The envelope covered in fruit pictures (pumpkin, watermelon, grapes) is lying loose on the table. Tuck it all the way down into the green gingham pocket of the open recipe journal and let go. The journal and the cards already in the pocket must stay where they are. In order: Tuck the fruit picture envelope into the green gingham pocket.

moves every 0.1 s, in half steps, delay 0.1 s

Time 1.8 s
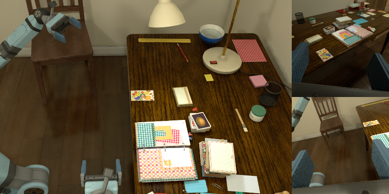C546 R475724395489507599599506511094e408778311 L428714556583507445445519419094e317770547

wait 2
L504502502502498499500
L509504504504496500500
L516506507506494499500
L520510509509492499500
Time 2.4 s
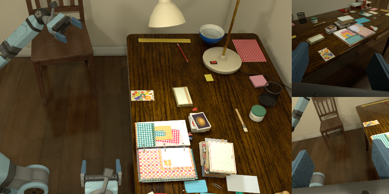C546 R475724395489507599599506511094e408778311 L430714557585508448447521418094e317769547

L525512511512490497500e513502502
L532514514515488498500e517504501
L536516518517486497500e518502503
L540516520521484497500e519500505
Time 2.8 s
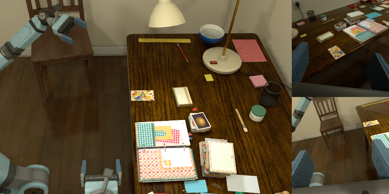C546 R475724395489507599599506511094e408778311 L437717560589511456455532416094e321770548

L543518521526482496500e519500505
L548518522529482494500e522500506
L549518524532482495500e525500506
L551516527535480493500e526500505
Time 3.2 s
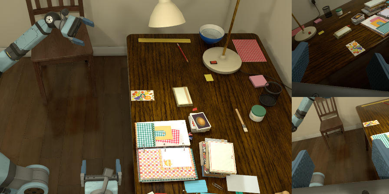C546 R475724395489507599599506511094e408778311 L447721565595516472467551420094e326770549

L553514526542478491500e527500507
L553510526546478491500e528498509
L553506526549478492500e530496508
L554500524553480491500e533496508
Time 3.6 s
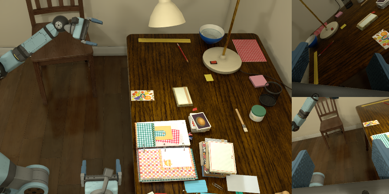C546 R475724395489507599599505511094e408778311 L459724571598516493483577438094e332769551

L555494521558480491500e535496507
L554490517562480491500e535496507
L552484509567482488500e535494507
L552476501572484487500e536494509
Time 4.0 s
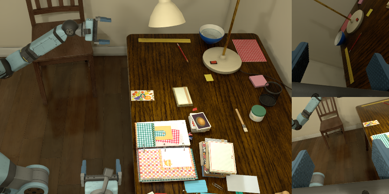C546 R475724395489507599599506511094e408778311 L471722575599507513496598479094e340768553

L551470493574486488500e538492510
L550466482577488489500e537490508
L546464472582490488500e537488508
L545464459585492486500e536488509
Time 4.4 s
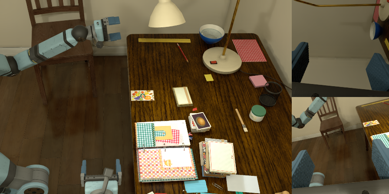C546 R475724395489507599599505511094e408778311 L482714571597487520504592538094e348765555

L544466448587494485500e536486509
L544468437588496487500e536484509
L542474426591498488500e536482509
L539482416593500488500e534482510
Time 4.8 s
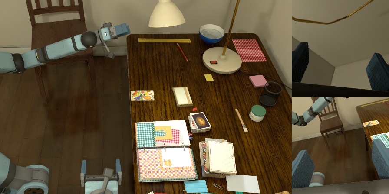C546 R475724395489507599599505511094e408778311 L492707557594467508509547588094e357762557

L534492409593502488500e532480511
L532504406593504488500
L530516403596506489500
L527530405594508490500e529476510
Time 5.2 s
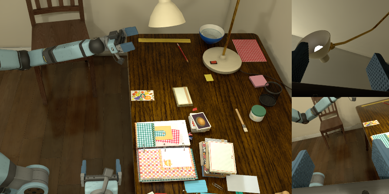C546 R475724395489507599599506511094e408778311 L500708537591463479512475596094e364758559

L524544411594510490500e528478509
L521556418594510493500e527476510
L520566428592512494500e525474511
L515574440590512495500e525474511
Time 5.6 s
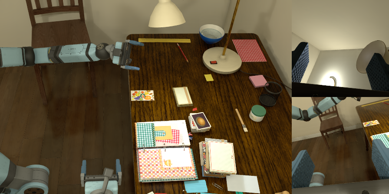C546 R475724395489507599599505511094e408778311 L505719518586483452514417555094e370753561

L514582454588512496500e522476510
L511584468587514497500e521474511
L509584483583514499500e520474509
L507584496580512501500e519476508
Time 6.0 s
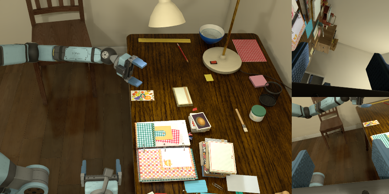C546 R475724395489507599599505511094e408778311 L508738510581517443514401490094e375748563

L506580506577512500500e517476509
L506574517574510502500e517478509
L505568527569510503500e516480507
L502560534565510503500e513480506
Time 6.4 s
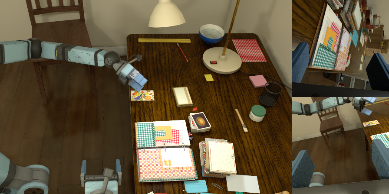C546 R475724395489507599599506511094e408778311 L509755513576547455511423437094e378743564

L502552538561508505500
L501544541557506506500
L502536543552506506500
L501530544547506505500
